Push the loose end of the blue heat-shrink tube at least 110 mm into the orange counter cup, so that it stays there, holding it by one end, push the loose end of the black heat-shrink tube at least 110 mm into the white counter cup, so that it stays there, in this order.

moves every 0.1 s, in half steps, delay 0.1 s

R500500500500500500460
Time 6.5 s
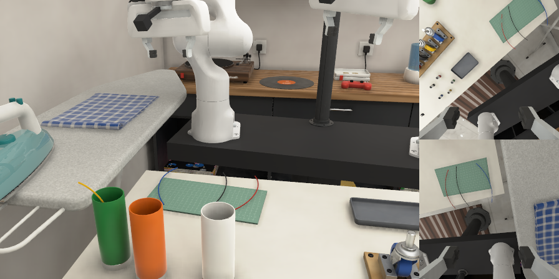C522 R476537472504599490410508543080e507462591 L565523432492600501440494580080e665457503

R502508499497502503460
R506522499491506509460
R512536497484510514500
R514546496479512516460
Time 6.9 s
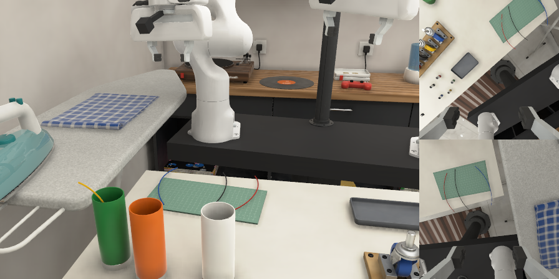C522 R477540472499599485411506545052e508463592 L565523432492600501440494580080e665457503

R514552498476514520478
R514556498474516520500
R514548498478514519500
R510534498484510514500
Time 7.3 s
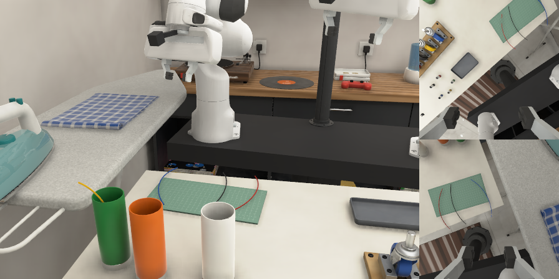C522 R480552471482594470416502555032e513465594 L565523432492600501440494580080e665457503

R508526499487506510500
R505524498489506509500e508496488
R506524499489506509500e474490490
R506524499489506509500e447486489
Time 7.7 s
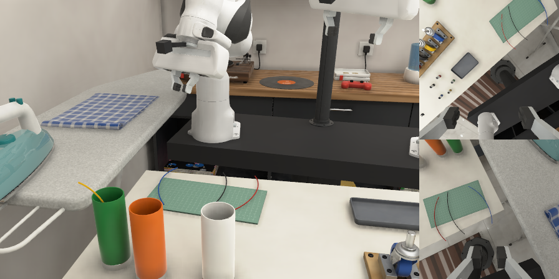C522 R482557470472589463420500560020e517464591 L565523432491600501440494580080e665457503

R504526500489506509500e453486479
R505524498489504509500e487488471
R505524498490504507500
R504526498490506507500
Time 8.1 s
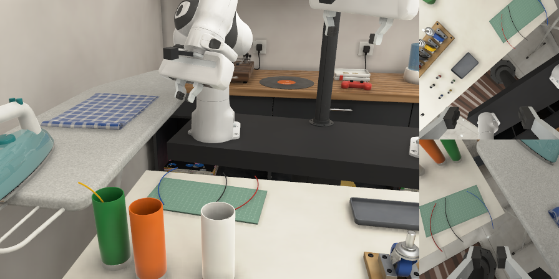C522 R483563470464583457423500563020e510462587 L565523432492600501440494580080e665457503

R502528499491506509500
R500532500491506509500e556500440
R501536502491506509500e544500436
R499538503493506508500e518496442
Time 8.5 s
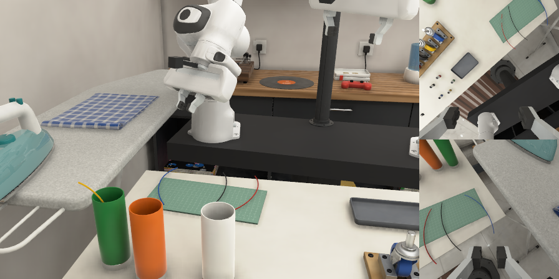C522 R484569470456577453426500568020e522461576 L565523432492600501440494580080e665457503

R496540502493506508500e480490452
R490556502490508511500e446482443
R486570502487510515500
R487570501485512516500
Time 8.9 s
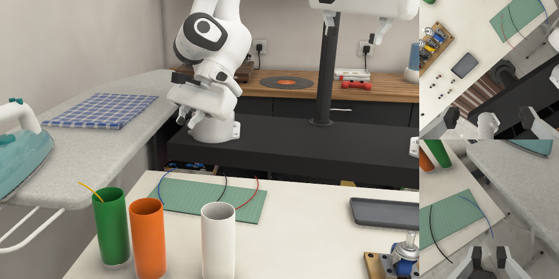C522 R482581471448569450430500572020e519459564 L565523432491600501440494580080e665457503

R490564502487510515500
R493550503490508511500
R494536505493506508500
R497520503
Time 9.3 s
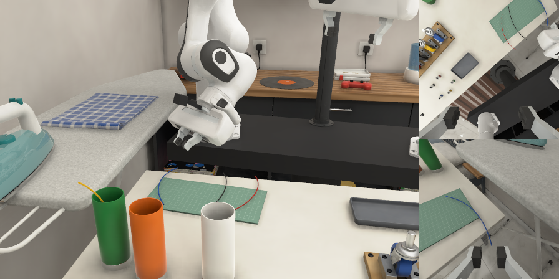C522 R480593471438559448436501577020e505458546 L565523432492600501440494580080e665457503

R499508503
R499500503501500502500
R501500502
hold
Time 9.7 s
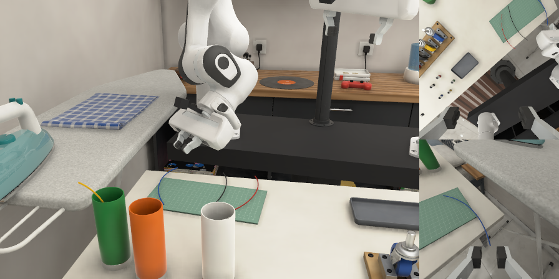C522 R480595471437557448436500577020e502459542 L565523432491600501440494580080e665457503

R500502500500500500494
R494512496
R486526489500498500500
R483532486500496500500
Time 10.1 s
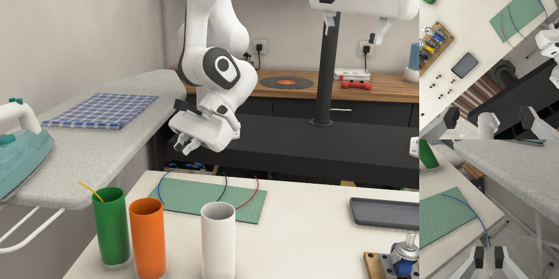C522 R479597470437557447436500577014e500459540 L565523432491600501440494580080e665457503

R485530487
R490526492500498500500
R492520493
R493516494
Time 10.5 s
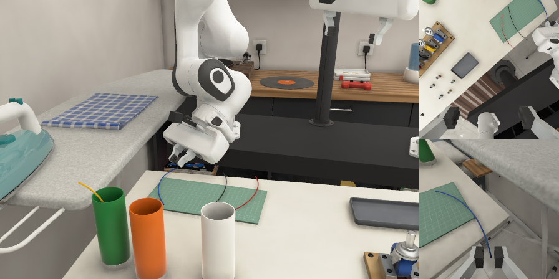C522 R476603468438558446434500575014e491463531 L565523432491600501440494580080e665457503

R496514495
R499510498
hold
R500500500
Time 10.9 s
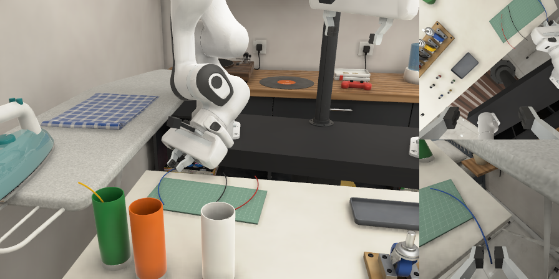C522 R475606467438558446434500575014e487465527 L565523432491600501440494580080e665457503

hold
hold
hold
R500502500500498500492
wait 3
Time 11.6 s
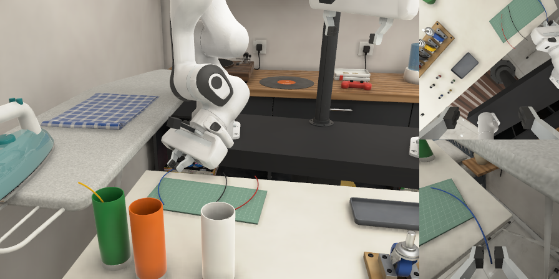C522 R475606467439558446433500575014e487466527 L565523432491600501440494580080e665457503

hold
hold
hold
hold
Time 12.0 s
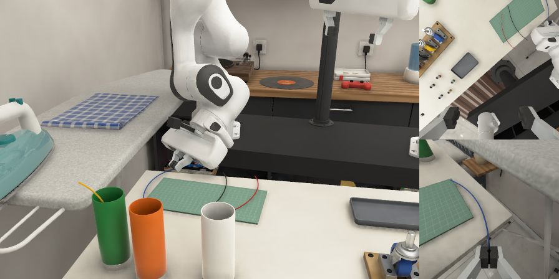C522 R475606467439558446433500575002e487466527 L565523432491600501440494580080e665457503

R506484499500498500500
R515466495500494500500
R524448494500492500500
R525440491502490499500
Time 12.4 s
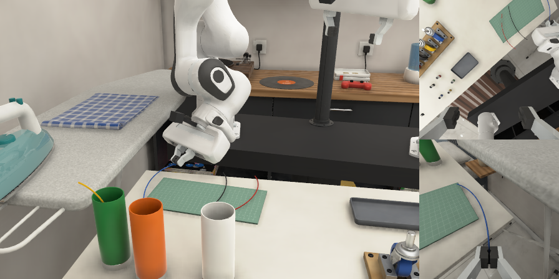C522 R478601466441557444431500573002e491463531 L565523432491600501440494580080e665457503

R525434487502490499500
R522432481503490497500
R517430475503492497500
R511428466503492497500
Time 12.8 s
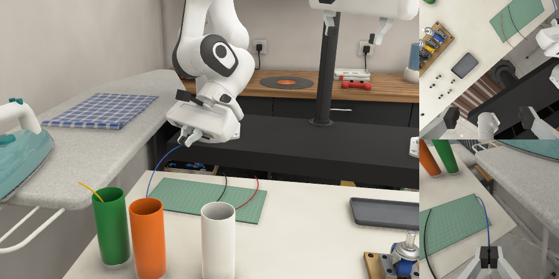C522 R483586463446559440426500567002e506458547 L565523432492600501440494580080e665457503

R505424454503492497500
R498418446505494496500
R498412442505494496500e529504524
R498410442505494496500
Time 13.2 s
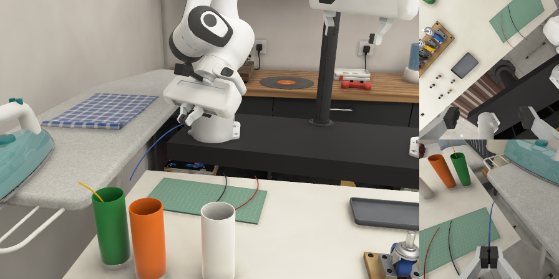C522 R484569453450562440423500563002e514458558 L565523432492600501440494580080e665457503

R500410441505494496500
R497410440503494497500
R499412444503494497500
R499418448503494497500
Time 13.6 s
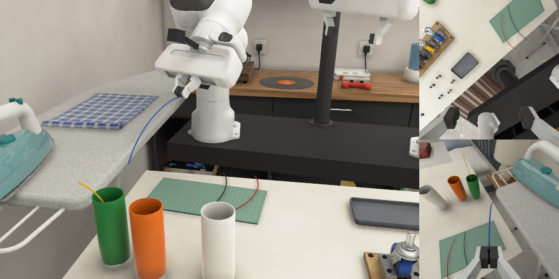C522 R483549440455566440420499560002e518459562 L565523432491600501440494580080e665457503

R498426452501494497500
R499436459501496497500
R500446467501498497500
R500456471501498497500
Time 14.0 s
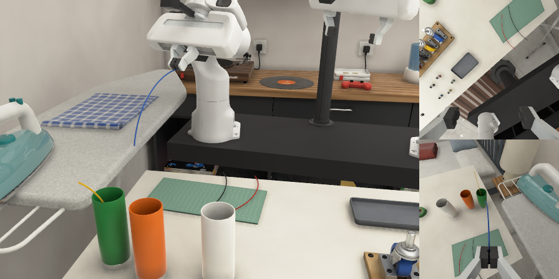C522 R483533430459569440418500557002e513458564 L565523432491600501440494580080e665457503

R499466478
R500476485500498500500
R500486491
hold
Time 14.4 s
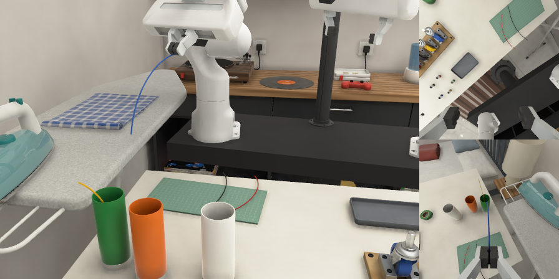C522 R483526426460569440417500555002e510457564 L565523432491600501440494580080e665457503

hold
hold
hold
hold
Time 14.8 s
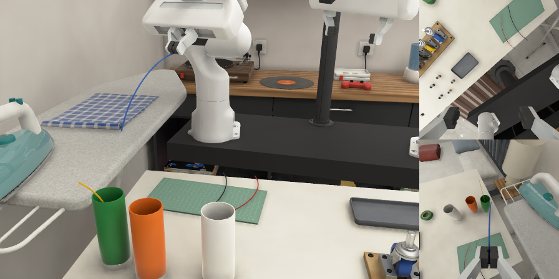C522 R483526425460569440417500555002e510457563 L565523432491600501440494580080e665457503

hold
hold
hold
hold
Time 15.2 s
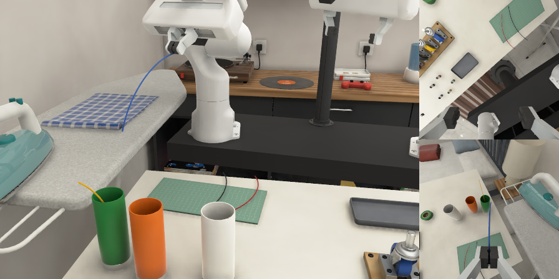C522 R483526425460569440417500555002e510457563 L565523432491600501440494580080e665457503

hold
hold
hold
hold
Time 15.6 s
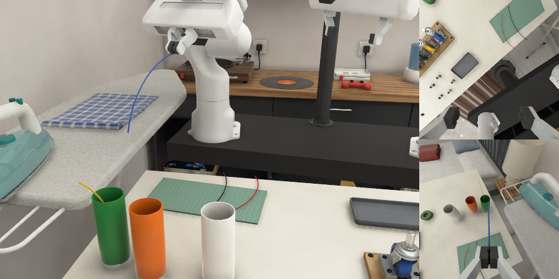C522 R483526425460569440417500555002e510457563 L565523432491600501440494580080e665457503

hold
R507506481504500498500
R514510459505500496500
R520518438506500495500
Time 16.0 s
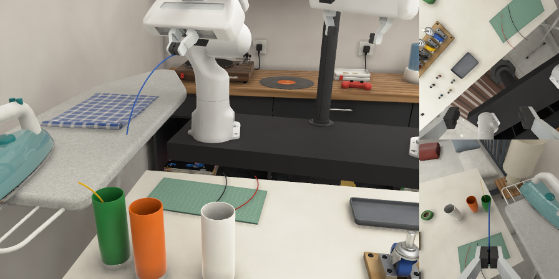C522 R484527422461571441416500555002e509457562 L565523432491600501440494580080e665457503

R524520428508500494500
R528522417510500493500
R528522417510500493500
R525522429508500494500
